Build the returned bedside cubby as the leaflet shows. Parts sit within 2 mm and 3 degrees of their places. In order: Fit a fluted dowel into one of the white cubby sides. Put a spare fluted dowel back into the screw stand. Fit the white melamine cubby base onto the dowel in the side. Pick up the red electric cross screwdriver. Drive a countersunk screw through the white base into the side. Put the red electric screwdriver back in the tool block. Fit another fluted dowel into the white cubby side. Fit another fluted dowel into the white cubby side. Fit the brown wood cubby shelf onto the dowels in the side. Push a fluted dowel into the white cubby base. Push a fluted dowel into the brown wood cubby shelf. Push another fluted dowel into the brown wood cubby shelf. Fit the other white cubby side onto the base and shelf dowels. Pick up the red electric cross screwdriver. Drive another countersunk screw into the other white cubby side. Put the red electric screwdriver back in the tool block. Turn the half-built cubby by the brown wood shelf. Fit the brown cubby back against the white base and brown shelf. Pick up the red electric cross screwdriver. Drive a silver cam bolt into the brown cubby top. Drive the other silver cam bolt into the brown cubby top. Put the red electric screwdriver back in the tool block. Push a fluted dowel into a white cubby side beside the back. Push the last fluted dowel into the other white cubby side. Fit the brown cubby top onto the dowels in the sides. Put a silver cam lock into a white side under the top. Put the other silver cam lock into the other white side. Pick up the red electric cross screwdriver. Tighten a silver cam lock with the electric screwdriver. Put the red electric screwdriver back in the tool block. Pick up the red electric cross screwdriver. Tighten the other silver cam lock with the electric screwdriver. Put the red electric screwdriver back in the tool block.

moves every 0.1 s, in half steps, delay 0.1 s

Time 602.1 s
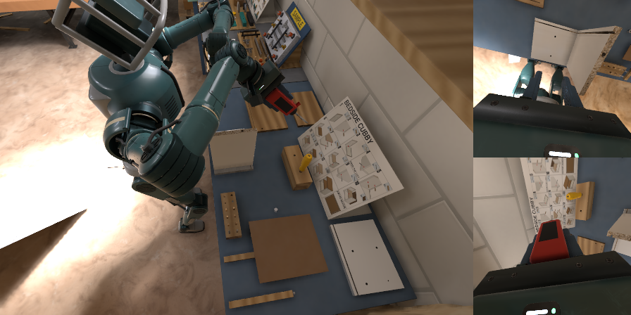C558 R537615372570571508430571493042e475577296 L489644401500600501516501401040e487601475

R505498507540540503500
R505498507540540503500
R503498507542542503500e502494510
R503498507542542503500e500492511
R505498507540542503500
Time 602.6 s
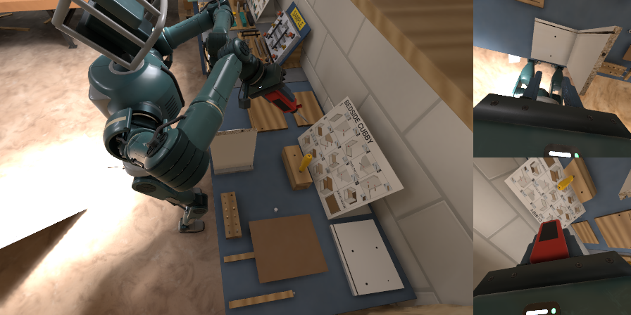C558 R538615374570571508433562541042e477576298 L489644401500600501516501401040e487601475

R505500507541542505500
R503500507541542505500
R503500507540542503500
R504500505540540503500
R504500505540542503500e500496506
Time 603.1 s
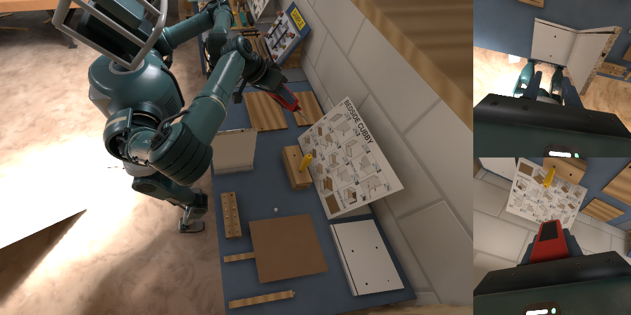C558 R539615376569572507455535582042e479576300 L489644401500600501516501401040e487601475

R504498505540542503500
R502498506540542503500
R504500505540542503500
R504502505540542503500
R504500505538542504500
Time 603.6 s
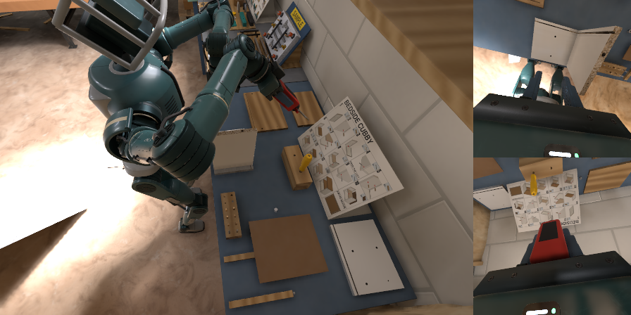C558 R541616377568573507495494600042e480576302 L489644401500600501516501401040e487601475

R504500505539542506500e501496508
R504502505541542505500
R503502503540542503500
R503502503538544504500
R503502503539544506500
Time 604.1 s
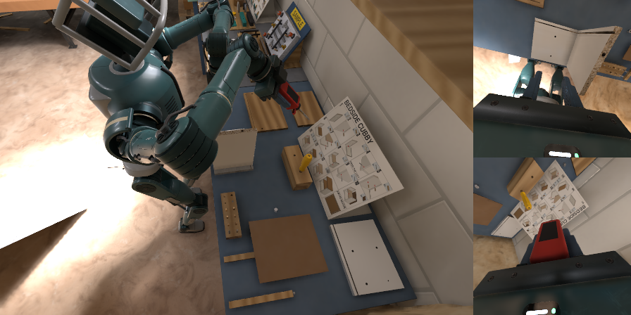C558 R542617378567574507535460585042e481576303 L489644401500600501516501401040e487601475

R501502504539544506500
R503502503538542504500e500496506
R503502503536542505500
R503502501536542505500
R503502501535540506500
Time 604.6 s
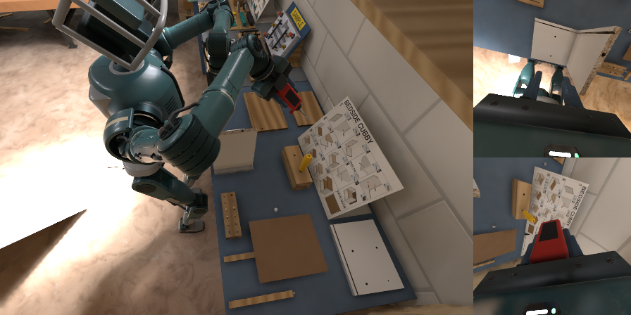C558 R543618379565576507563441550042e481576305 L489644401500600501516501401040e487601475

R503502501530534505500
R501502502523526504500
R501500502516520502500
R500500500512514502500
R500500500507508501500
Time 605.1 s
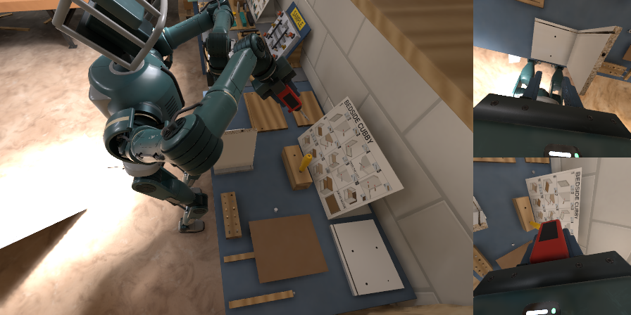C558 R544618380563577507575436518042e482576305 L489644401500600501516501401040e487601475

hold
hold
hold
R502498499
R506502500499500503500
R515512500498500512500
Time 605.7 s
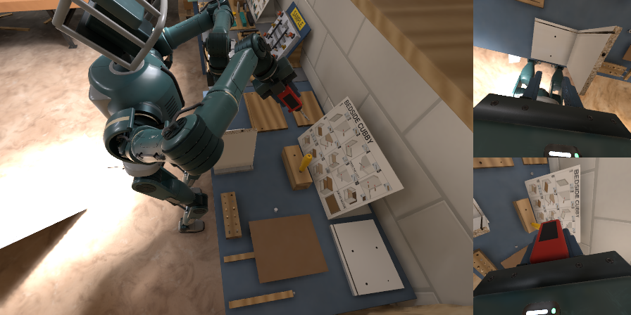C558 R545619380561579507577438515042e483577305 L488644401500600501516501401040e487601475

R525524503497500519500
R533538506496500527500e530510533
R537546507495500532500
R541550505496500534500
R540554503494502535500
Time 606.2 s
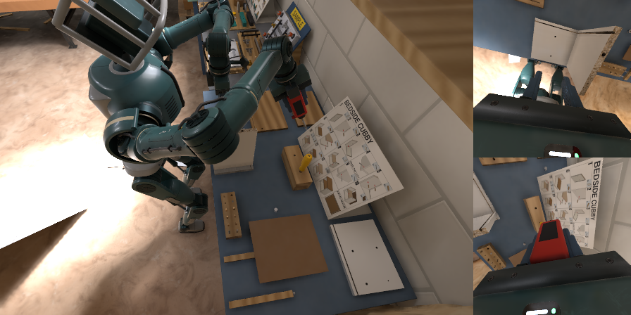C558 R553630381540592504590460517042e492581315 L489644401500600501516501401040e487601475

R538558504494500535500
R537560507496500534500
R537564507495500530500
R535570506495500526500
R530570505496500521500
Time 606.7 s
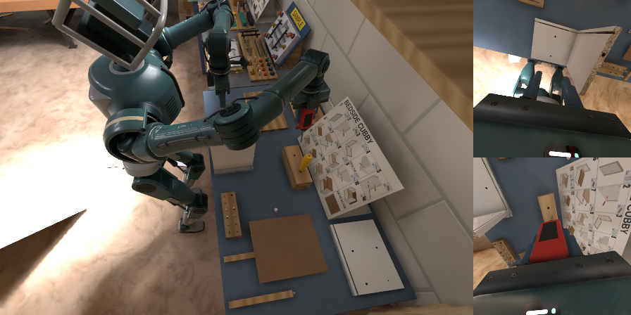C558 R564648383510600499598491519042e504594331 L489644401500600501516501401040e487601475

R523564504498502516500
R513554501500500511500
R506538500500500504500
R502522499
R500510500
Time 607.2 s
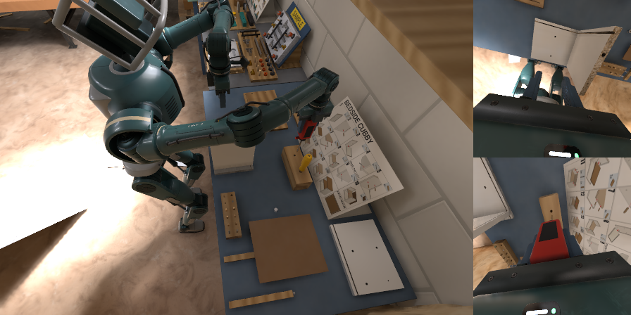C558 R567661383501600498598500518042e508603338 L489644401500600501516501401040e487601475

R500502500500500500500
R500498500
hold
hold
R498500501
R498504501
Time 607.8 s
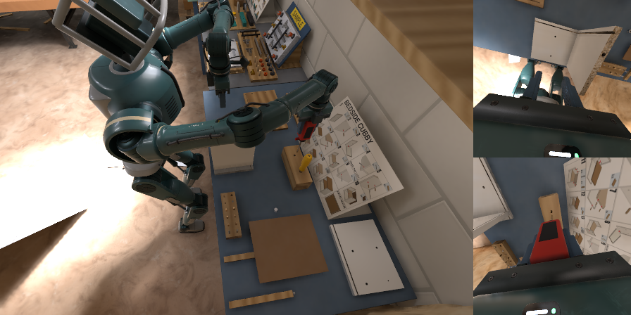C558 R567662383501600498598500518042e508603337 L489644401500600501516501401040e487601475

R497512503499498503500
R495518504
R495524504
R498526501
R498524501
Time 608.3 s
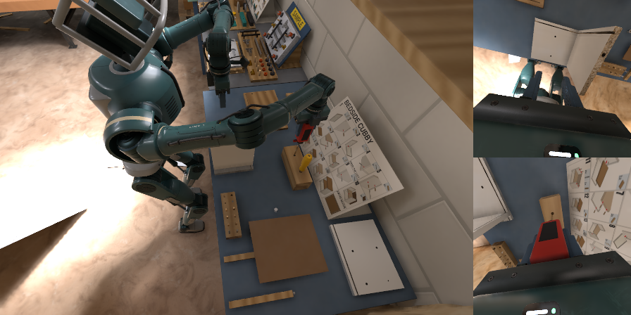C558 R566668384499600497598501519042e509606338 L489644401500600501516501401040e487601475

R498518501
R500508500
R499502498
hold
R498500501
hold
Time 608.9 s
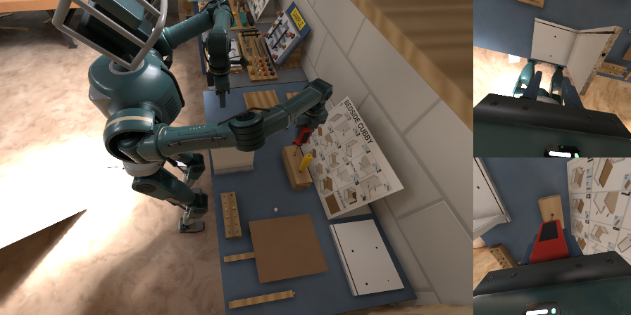C558 R566670384500600498598500519042e509607337 L489644401500600501516501401040e487601475

hold
R497508499
R497518499
R499534498
R499546498
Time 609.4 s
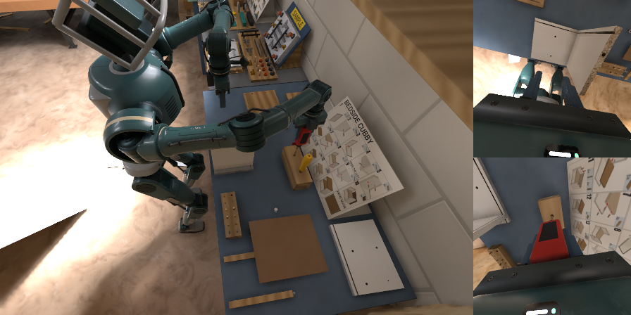C558 R566673384500600498598500519042e509609337 L489644401500600501516501401040e487601475

R497550499
R497542497
R497526499
R497514499499500503528
R499506498
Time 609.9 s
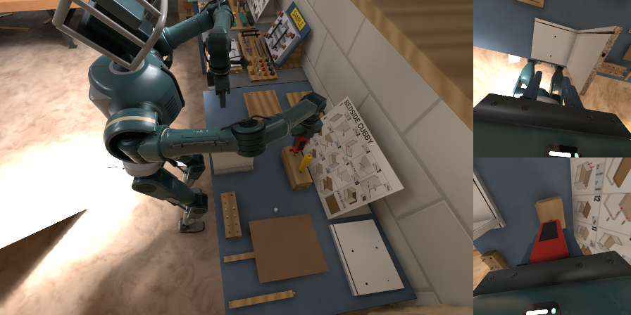C558 R566684384500600498598501519042e510614337 L489644401500600501516501401040e487601475

hold
hold
hold
hold
hold
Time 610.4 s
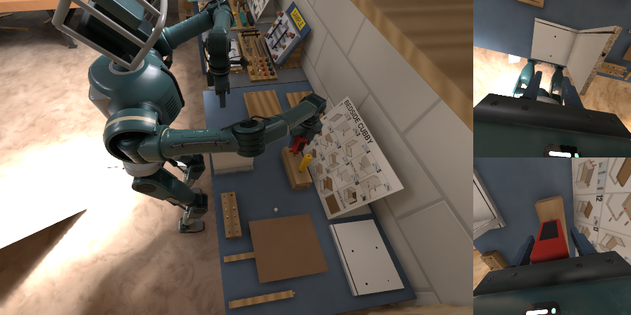C558 R566685384499600498598501519070e510614338 L488644401500600501516501401040e487601475

hold
R500498500
R500490500
R501478502
R501452502
R499428503
R499414503
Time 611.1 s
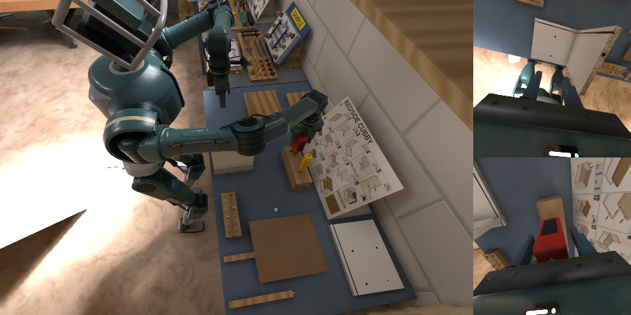C558 R566677384499600498598501519070e509610337 L489644401500600501516501401040e487601475

R499412503
R501422502
R501440502500500500500
R500466500
hold
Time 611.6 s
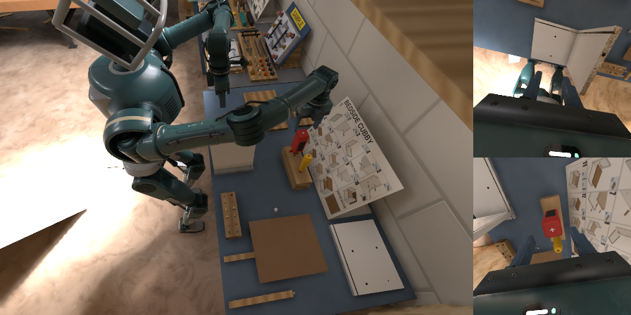C558 R566657385499600498598501519070e508602339 L488644401500600501516501401040e487601475

R500498500
hold
hold
Le494484502
Le483456505
Le472438505
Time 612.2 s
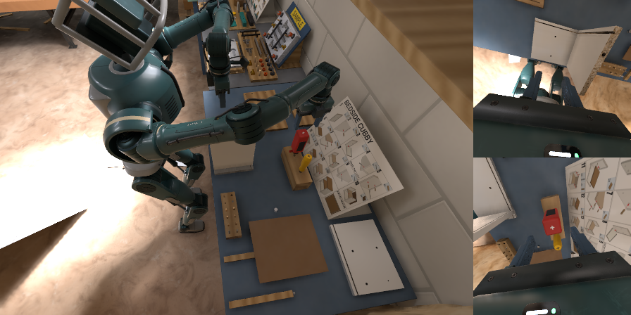C558 R566657385499600498598501519070e508602339 L488644401500600501515501401040e485597476

R500500500 Le467434503
Le465434499
Le463436493
L499498498e460438490
Le458440487
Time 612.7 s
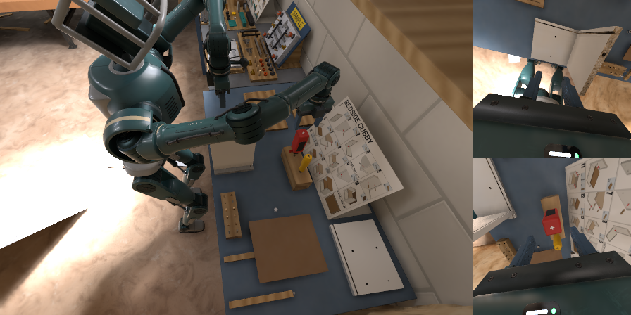C558 R566657385499600498598501519070e508602339 L488644401500600501515501401040e476579474

Le470458488
hold
hold
hold
B500498500
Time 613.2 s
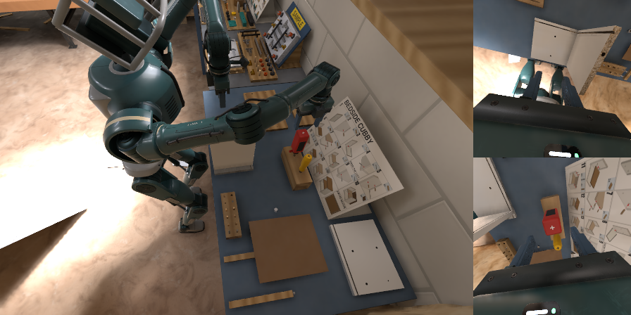C558 R566657385499600498598501519070e508602339 L488644401500600501515501401040e472574473

L500500500 B499495500
B498491500
B496486500
B496482500
B495479500
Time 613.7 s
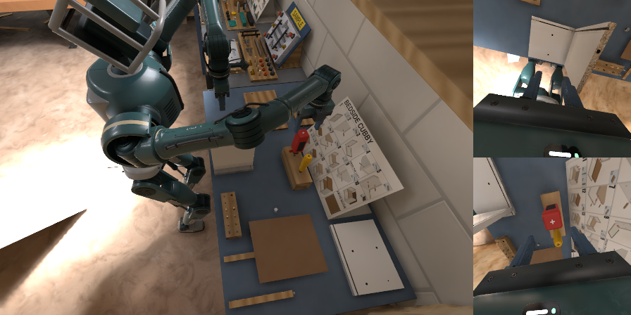C558 R566657378499600498598501519070e507602333 L488644394500600501515501401040e471574467

B494476500
B493472500
B493469500
B493467500
B492466500
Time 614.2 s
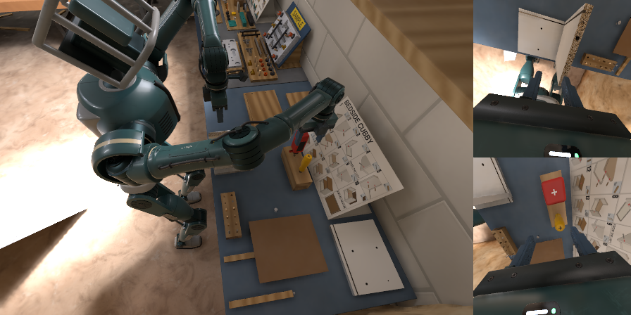C558 R565657363499600498598501519070e506602317 L487644379500600501515501401040e470574451

B491464500
B491463500
B491462500
B491462500
B491462500
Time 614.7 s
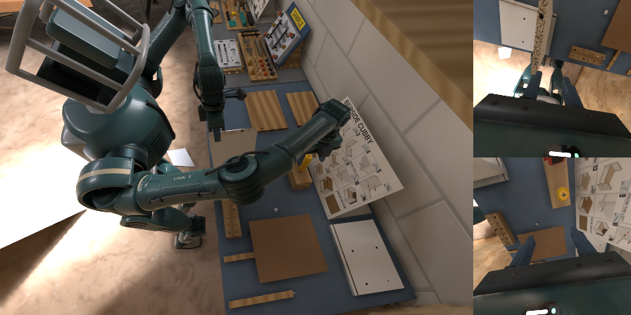C558 R563657340499600498598501519070e504602297 L485644357500600501515501401040e468574430

B491463500
B492464500
B492466500
B492468500
B493470500
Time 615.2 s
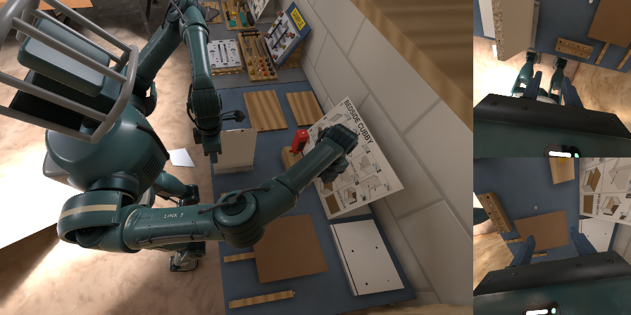C558 R561657323499600498598501519070e502602277 L483644339500600501515501401040e467574411

B494473501
B495477501
B495480500
B496483499
B497487500
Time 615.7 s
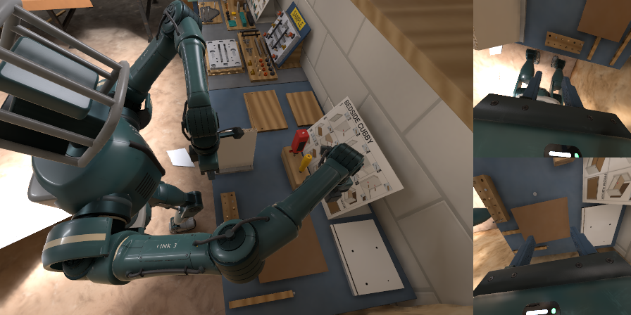C558 R560657310499600498598501519070e502602265 L482644327500600501515501401040e466574398

B498492500
B499496500
hold
hold
L500502500500500500478
L501506502
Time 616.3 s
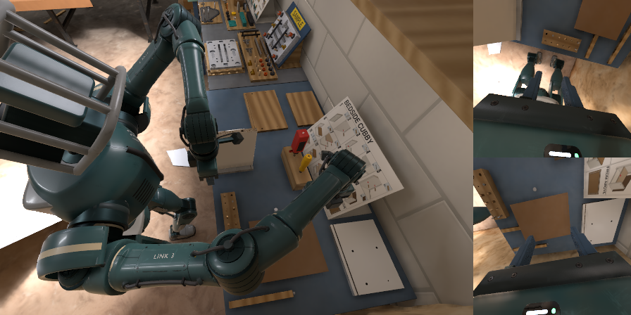C558 R560657308499600498598501519070e501602262 L482644324500600501515501401040e466574396

L501516504
L506536509
L510560513
L513582521
L514596525e522532506
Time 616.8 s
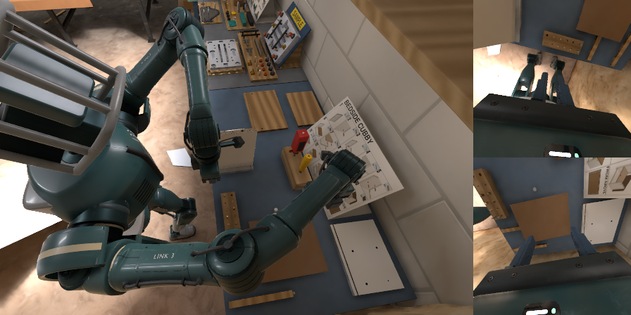C558 R560657308499600498598501519070e501602262 L484657327500600501515501401018e469579397

L514604525e525536503
L516604524e527540502
L517604526499500498500e527546502
L514604525e528550500
L511598522e526548496
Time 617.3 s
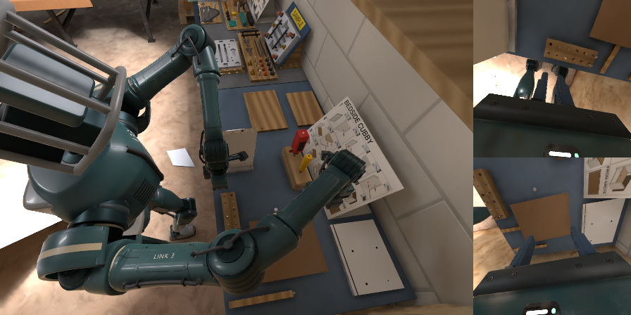C558 R560657308499600498598501519070e501602262 L488682333500600501515501401018e477591398

L511590517e523546493
L509574512e519540493
L505558507e514530492
L501536504e509518494
L501520502e505510496
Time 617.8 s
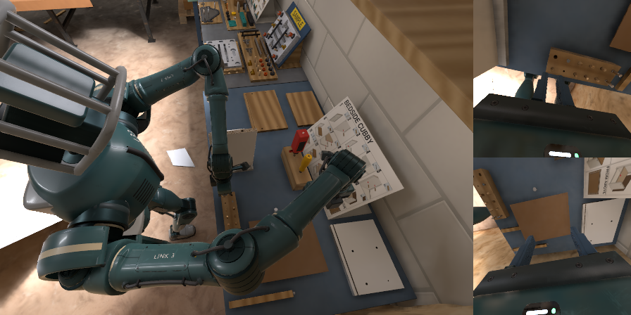C558 R560657308499600498598501519070e501602262 L489703337500600501515501401018e482601395

L500508500
hold
hold
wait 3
L502498499
hold
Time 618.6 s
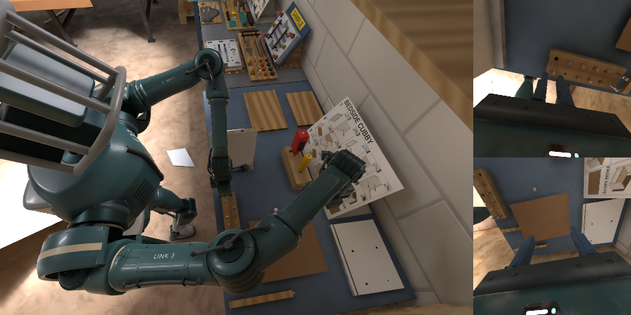C558 R560657308499600498598501519070e501602262 L490704337500600501515501401018e482602395

hold
hold
L500506500
L500510500
L499518498
L499524496
